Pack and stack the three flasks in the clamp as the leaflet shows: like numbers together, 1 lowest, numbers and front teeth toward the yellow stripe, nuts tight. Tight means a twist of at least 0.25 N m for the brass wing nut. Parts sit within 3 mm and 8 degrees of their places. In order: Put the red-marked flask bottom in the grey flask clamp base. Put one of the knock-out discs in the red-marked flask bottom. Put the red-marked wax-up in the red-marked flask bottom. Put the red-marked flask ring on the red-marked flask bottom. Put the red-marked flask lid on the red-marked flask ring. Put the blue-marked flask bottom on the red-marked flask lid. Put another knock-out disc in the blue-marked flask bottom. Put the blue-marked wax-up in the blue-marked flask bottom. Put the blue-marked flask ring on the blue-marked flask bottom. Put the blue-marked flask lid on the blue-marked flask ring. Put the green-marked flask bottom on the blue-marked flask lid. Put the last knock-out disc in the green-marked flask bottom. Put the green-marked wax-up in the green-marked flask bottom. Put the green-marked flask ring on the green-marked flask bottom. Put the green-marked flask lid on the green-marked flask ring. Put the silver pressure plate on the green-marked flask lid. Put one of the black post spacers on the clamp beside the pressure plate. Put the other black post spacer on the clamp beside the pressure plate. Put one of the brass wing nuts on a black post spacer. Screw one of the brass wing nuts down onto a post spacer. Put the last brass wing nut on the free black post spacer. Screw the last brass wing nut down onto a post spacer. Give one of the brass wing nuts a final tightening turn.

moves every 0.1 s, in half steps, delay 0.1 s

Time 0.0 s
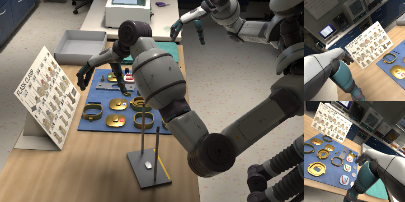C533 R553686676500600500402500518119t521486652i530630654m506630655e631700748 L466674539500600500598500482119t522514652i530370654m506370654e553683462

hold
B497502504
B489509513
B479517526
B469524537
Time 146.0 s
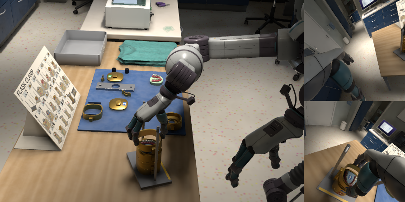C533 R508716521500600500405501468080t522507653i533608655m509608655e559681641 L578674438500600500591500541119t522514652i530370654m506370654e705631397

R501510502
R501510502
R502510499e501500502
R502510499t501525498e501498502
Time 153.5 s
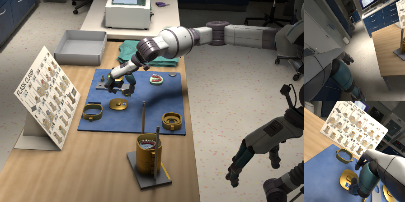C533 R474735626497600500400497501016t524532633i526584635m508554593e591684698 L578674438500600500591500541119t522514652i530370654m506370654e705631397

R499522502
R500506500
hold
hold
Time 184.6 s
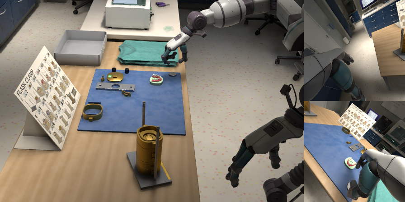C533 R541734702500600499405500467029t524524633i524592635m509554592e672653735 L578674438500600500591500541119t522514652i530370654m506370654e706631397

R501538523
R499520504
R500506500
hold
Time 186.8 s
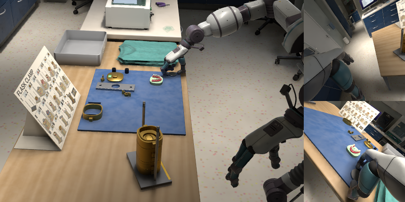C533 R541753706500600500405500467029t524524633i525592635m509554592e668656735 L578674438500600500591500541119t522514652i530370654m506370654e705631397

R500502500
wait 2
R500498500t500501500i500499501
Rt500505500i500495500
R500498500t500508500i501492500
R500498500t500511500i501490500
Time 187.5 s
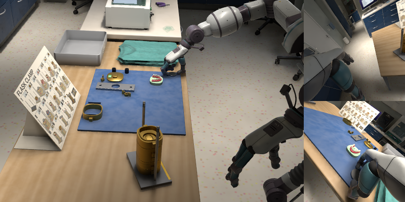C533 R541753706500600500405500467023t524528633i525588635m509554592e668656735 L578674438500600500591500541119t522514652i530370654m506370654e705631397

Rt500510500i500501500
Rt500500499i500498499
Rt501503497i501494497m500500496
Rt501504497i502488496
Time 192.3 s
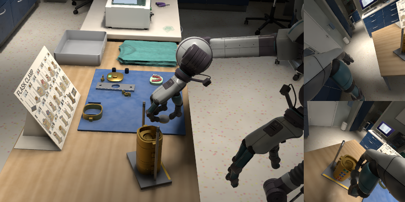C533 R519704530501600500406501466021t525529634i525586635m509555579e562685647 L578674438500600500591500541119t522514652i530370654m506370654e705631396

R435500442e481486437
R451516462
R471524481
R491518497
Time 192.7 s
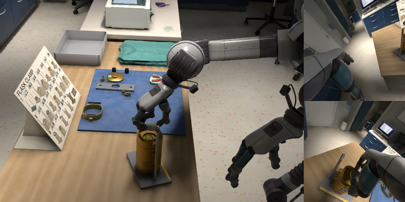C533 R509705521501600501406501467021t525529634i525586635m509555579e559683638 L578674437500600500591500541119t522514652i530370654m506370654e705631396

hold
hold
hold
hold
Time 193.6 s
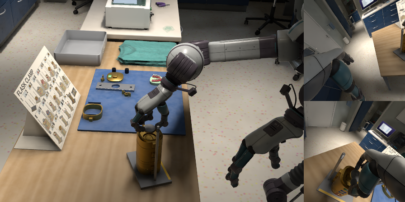C533 R509707521500600500405500468021t525529634i525586635m509555579e559685638 L578674438500600500591500541119t522514652i530370654m506370654e705631397

R503504497
R503508497
R501508498
R501510498502500501500
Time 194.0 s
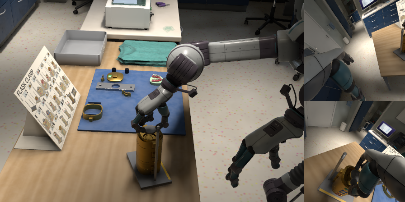C533 R509708521500600500405500468021t525529634i525586635m509555579e560685638 L578674438500600500591500541119t522514652i530370654m506370654e705631397

R500510500
R500510500
R500510500
R500508500
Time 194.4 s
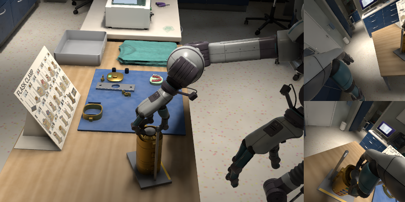C533 R509710520500600501405500468021t525529634i525586635m509555579e560687637 L578674438500600500591500541119t522514652i530370654m506370654e705631397

R500508500
R500508500
R500500500
hold
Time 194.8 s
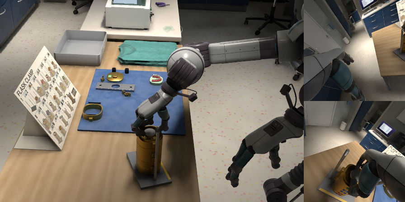C533 R509711520500600501405500468021t525529633i525586635m509555579e560687637 L578674438500600500591500541119t522514652i530370654m506370654e705631397

hold
hold
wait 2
Rt500508498i502491497
Rt500503499i501496499
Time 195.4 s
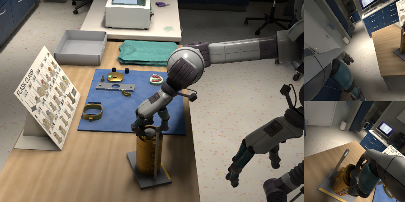C533 R509711520500600501405500468021t525529633i525586636m509555579e560687637 L578674438500600500591500541119t522514652i530370654m506370654e705631397

Rt500499500i500501500
hold
hold
Rt500498500i499502500
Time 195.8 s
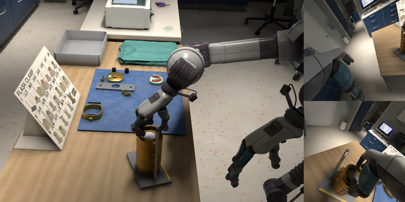C533 R509711520500600501405500468021t525529633i525586635m509555579e560687637 L578674438500600500591500541119t522514652i530370654m506370654e705631397

R500500500t500498500
R500486500t500498500i499502500
R500468500t500498500
R500454500498500499500t500499500i500502500m500499503
R502450499t500501500i500501500m500500507
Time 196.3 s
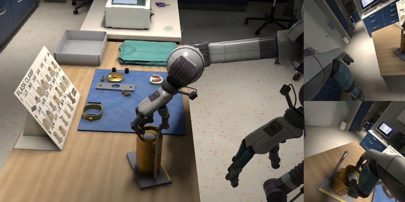C533 R509708520500600501405500468025t524527633i525588635m509555579e559686637 L578674438500600500591500541119t522514652i530370654m506370654e705631397

R500464500m500501509
R500484500i500499500m500500508
Rm500500507
Rm500499505
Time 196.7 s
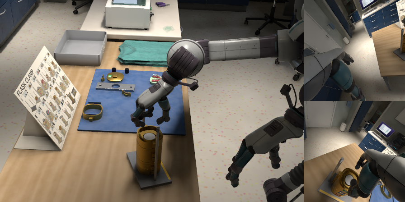C533 R509701520500600500405500468024t524527633i525589636m509555588e559683636 L578674438500600500591500541119t522514652i530370654m506370654e705631397

hold
hold
Rt500500501i500501501
Rt500495507i498507509
Rt500482517i497522517
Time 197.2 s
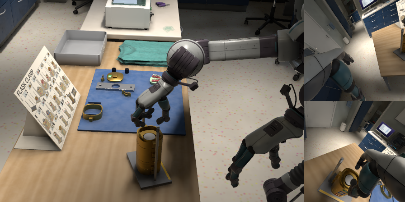C533 R509701520500600500405500468024t524528634i525589636m509554592e559683636 L578674438500600500591500541119t522514652i530370654m506370654e705631397

Rt501471519i497534516
Rt501466512i499531508
Rt498476503i500516501
Rt497488499i501506499
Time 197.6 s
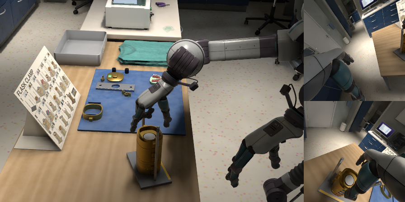C533 R509701520500600500405500468079t525491653i521627653m509554592e559683636 L578674438500600500591500541119t522514652i530370654m506370654e705631397

Rt497495498i500502499
hold
hold
R519494513t500505501i500499500
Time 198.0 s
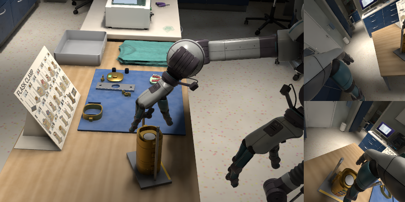C533 R509701520500600500405500468083t522486651i522625654m509554592e559683636 L578674438500600500591500541119t522514652i530370654m506370654e705631397

R538490528t500509502i500497500e505496532
R558494547501500502500t500512502i500495500e512502555
R571502562t500512501i500494499e520510567
R570508575501502502500i499495498e527518575
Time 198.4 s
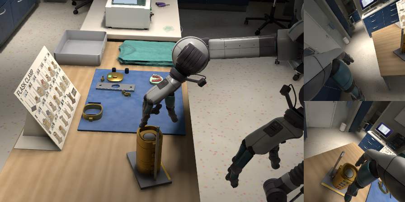C533 R518700527499600500405499468069t522496653i522616657m509554592e560683642 L578674438500600500591500541119t522514652i530370654m506370654e705631397

R560510580500504500500e530516579
R542512585t499501498i499496499e533514582
R529512589499504498500t499504499i500493500e538510585
R517512599500504500500t499508500i500490500
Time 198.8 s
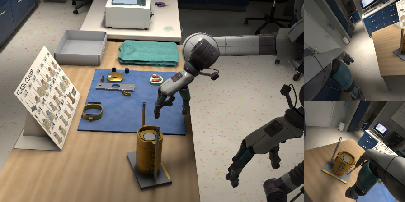C533 R529702544498600499405498469059t522503653i521611655m509554592e566686659 L578674438500600500591500541119t522514652i530370654m506370654e706630397

R510512610500506500500t500510500i501489500
R501514616502506499500t500511500i500489500
R498516618502506499500t500510500i500489500e566496601
R493516617500506500500t500510500i501489500
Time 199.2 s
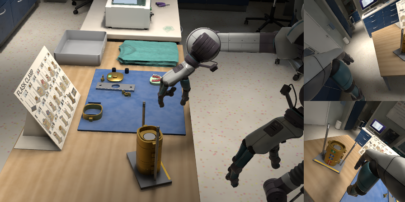C533 R530705569497600499404497474039t521516653i521596655m509554592e580688684 L578674438500600500591500541119t522514652i530370654m506370654e706630397

R491516617500508500500t500510500i501489500
R489516616500508500500t500510500i501489500
R489516616500506500500t500510500i501489500e583486584
R487518617500506500500t500510500i501495500e587480581
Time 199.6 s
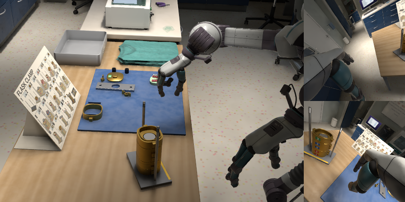C533 R528708590497600499403497478023t521526653i523584655m509554592e592688698 L578674438500600500591500541119t522514652i530370654m506370654e706631397

R487518617501506502500t500511500i500496500e589480574
R489518616501506502500t500503499i500496499e589480567
R489520616500506500500i500499500e587478560
R488520614500508500500t500501500i500499500e586474556
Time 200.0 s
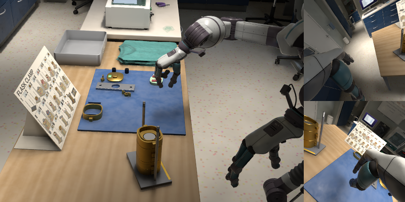C533 R526712614496600500402496482010t521535653i523578654m509554592e610684714 L578674438500600500591500541119t522514652i530370654m506370654e706630397

R488520614501508502500t500502500i500499500
R488522614501506502500t501509498i501493498m500500498
R488524614499506502500t500501500i500500501m500500501
R486524615499506502500t500501500i500501500m500500501
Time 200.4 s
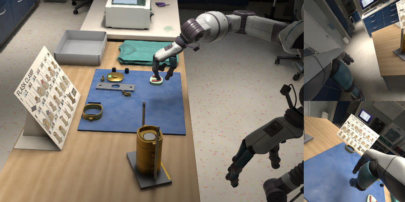C533 R523716637496600500401496486005t522539652i524574654m509554592e627678724 L578674438500600500591500541119t522514652i530370654m506370654e706630397

R487524617501506502500t500504499i500497499m500500499
R486524615501506502500t500500501i500502500m500500501
R486524615501508502500
R486524615501508502500m500500501
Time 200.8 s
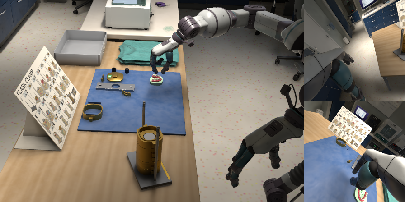C533 R519722663494600500401494492006t522539653i524577654m509554593e644672731 L578674438500600500591500541119t522514652i530370654m506370654e706630397

R488526612501506502500
R487534604499506502500
R490542591
R493544561501504502500
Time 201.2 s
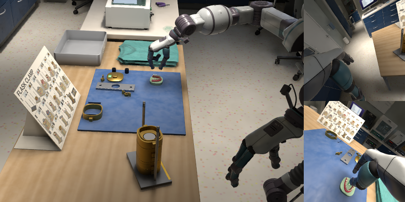C533 R517727683493600499400493495008t521538654i524578655m509554593e650668733 L578674438500600500591500541119t522514652i530370654m506370654e706630397

R497536530
R498522507
hold
hold
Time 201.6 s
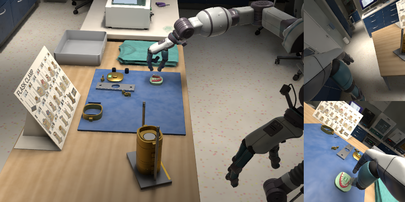C533 R516733689493600500400493496008t521538654i524578655m509554593e652668733 L578674438500600500591500541119t522514652i530370654m506370654e705631397

R500500500
hold
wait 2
R515500493500504500500
R530502487500508500500
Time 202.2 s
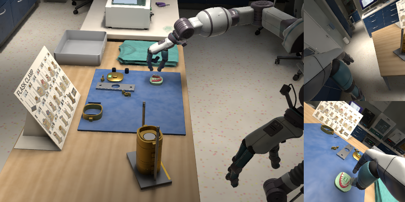C533 R516733689493600500400493496008t521538654i524578655m509554593e652668733 L578674438500600500591500541119t522514652i530370654m506370654e705631397

R537508485500510500500
R536518487500508500500
R522534491499506498500
R510542497
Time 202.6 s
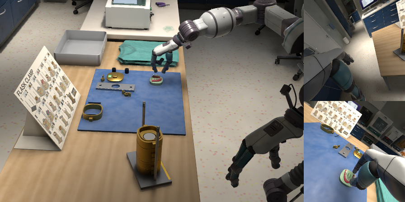C533 R524736686493600500400493503008t521538654i524578655m509554593e657666734 L578674438500600500591500541119t522514652i530370654m506370654e705630397

R500542500
R498534501
R500518500
hold
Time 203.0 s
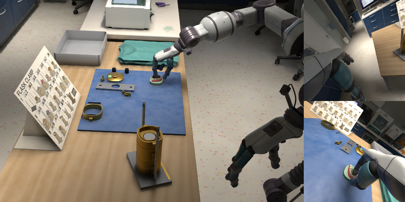C533 R524744686493600500400493504008t521538654i524578655m509554593e656668734 L578674438500600500591500541119t522514652i530370654m506370654e705631397

R502500499
hold
Rt500503500i500499500
Rt500507500i500496500
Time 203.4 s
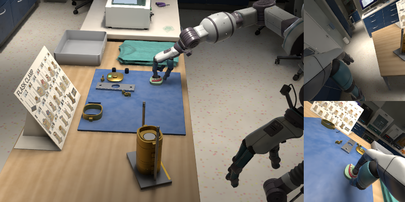C533 R524744686493600500400493503007t521539654i524578655m509554593e656667734 L578674438500600500591500541119t522514652i530370654m506370654e705631397

hold
Rt500506500i500495500
Rt500505500i501495500
Rt500500499i501495500
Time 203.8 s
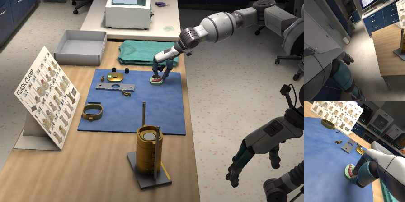C533 R524744686493600500400493503000t521544654i524575655m509554593e656667734 L578674438500600500591500541119t522514652i530370654m506370654e705631397

Rt501505498i501496498m500500499
Rt501510497i501492497m500500496
Rt502515495i502488495
Rm500500496
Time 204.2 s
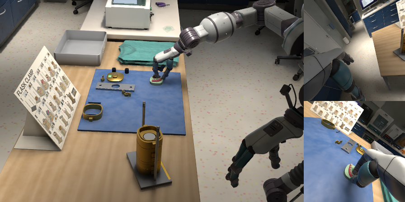C533 R524744686493600500400493503000t522546653i524572654m509554591e656667734 L578674438500600500591500541119t522514652i530370654m506370654e705631397

Rt501513496m500500496
Rm500500496
Rm500500496
R500498500m500500496
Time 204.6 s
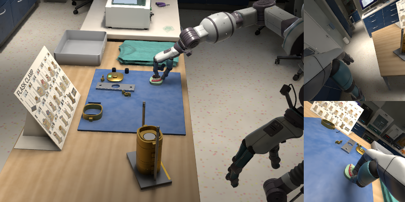C533 R524744686493600500400493503000t522547653i524572654m509555586e656667734 L578674438500600500591500541119t522514652i530370654m506370654e705631397

R499482496
R499460490m500500496
R500436466501496502500
R501422441501494502500e489494499
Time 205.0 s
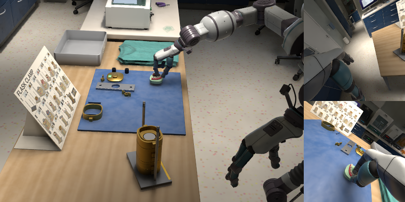C533 R524737683493600500400493503000t522547653i524572654m509555581e656666734 L578674438500600500591500541119t522514652i530370654m506370654e705631397

R500424416500494500500m500501498e472500496
R500436402500494500500e460516491
R498450394500492500500e450528488
R499460392500490500500e443532484
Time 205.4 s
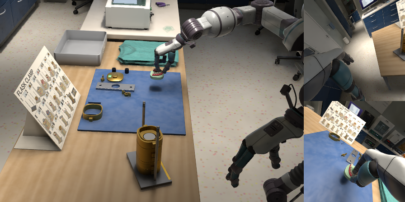C533 R524723664492600500400492498000t522547653i524572654m509556579e649669732 L578674438500600500591500541119t522514652i530370654m506370654e705630396

R498464390500490500500e436534482
R500464387501492502500e428534476
R499466385501492502500e425536472
R501468385500490500500e419534466
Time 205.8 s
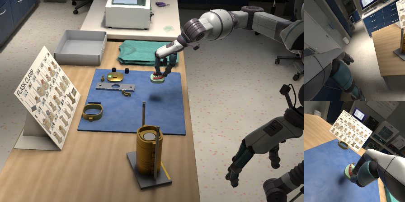C533 R524716641491600500401491492000t522547653i524572654m509556579e635676727 L578674438500600500591500541119t522514652i530370654m506370654e705631397

R501470385500490500500e415534459
R501474385500492500500e411532454
R501472385498492501500e412528449
R501474385498490501500e409526442
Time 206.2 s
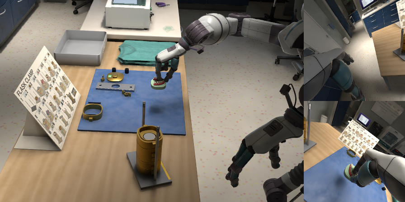C533 R524711621491600499401491486000t522547653i524572654m509556579e621681721 L578674438500600500591500541119t522514652i530370654m506370654e705631396

R499472385501490502500e408522436
R499474385501490502500e408518429
R499472385500490500500e408512423
R499474384500490500500e411510420
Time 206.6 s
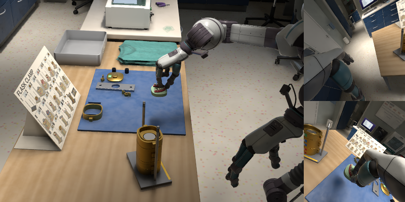C533 R524705594490600498403490479000t522547653i524572654m509556579e598686704 L578674438500600500591500541119t522514652i530370654m506370654e705631396

R499476384499492502500e416508415
R499478385499492502500e422504413
R503478384499490502500e425500410
R507480383501490502500e428498407
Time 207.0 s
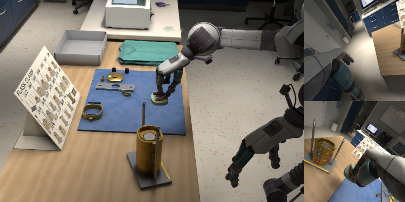C533 R524700571490599497404489473000t522547653i524572654m509556579e581687686 L578674438500600500591500541119t522514652i530370654m506370654e705631396

R507482383501492502500e433498403
R507484385498492501500t502512496e442496403
R500484389498492501500e449494407
R492484396499490502500e456492409
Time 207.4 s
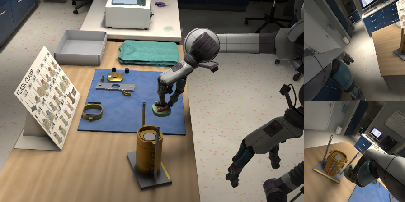C533 R526698550490599496406489468000t522547653i524572654m509556579e571686670 L578674438500600500591500541119t522514652i530370654m506370654e705631396

R476482407499490502500e463488417
R465486419499492502500e470488428
R456496430499492502500e478494440
R453508441499492502500e483500451
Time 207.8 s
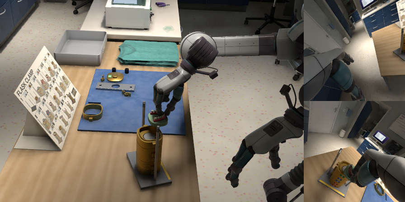C533 R520695531489599496408488462000t522547653i524572654m509556579e563684653 L578674438500600500591500541119t522514652i530370654m506370654e705630396

R464522465
R479528485
R493520498
hold
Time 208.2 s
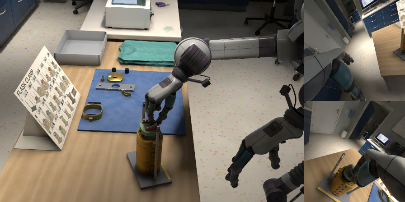C533 R514699524489599496409488460000t522547653i524572654m509556579e561685645 L578674438500600500591500541119t522514652i530370654m506370654e705631397

hold
hold
hold
hold
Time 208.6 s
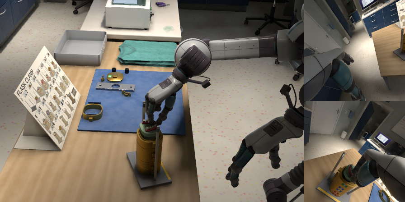C533 R514699524488599495409487460000t522547653i524572654m509556579e561686646 L578674438500600500591500541119t522514652i530370654m506370654e705631397

hold
R500500500499498498500
R499502498501494498500
R501506498503494497500
R501508498501496498500
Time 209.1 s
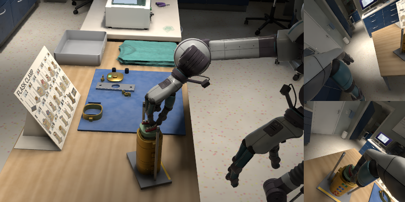C533 R514700524489599496410489457000t522547653i524572654m509556579e561686646 L578674438500600500591500541119t522514652i530370654m506370654e705631397

R499510498
R500510500
R500510500
R500510500
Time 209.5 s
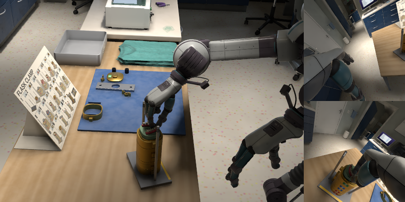C533 R514702524490599496411490456000t522547653i524572654m509556579e562687646 L578674438500600500591500541119t522514652i530370654m506370654e705631397

R500510500
R500510500
R500510500
R501510502
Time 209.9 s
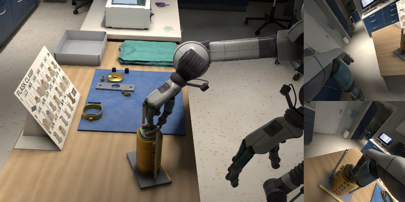C533 R514704524490599496411490456000t522547653i524572654m509556579e562688646 L578674438500600500591500541119t522514652i530370654m506370654e705631397

R501508502
hold
hold
R499502498502500499500t501506498i501494498
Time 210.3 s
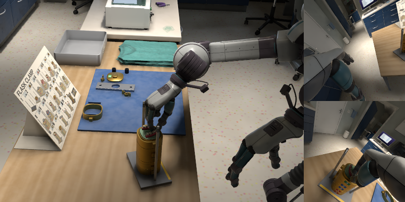C533 R514705524490599496411490456000t522548653i524573654m509556579e562689646 L578674438500600500591500541119t522514652i530370654m506370654e705631397

Rt500499500i500499500
Ri500501500
Rt500499500
Rt500499500
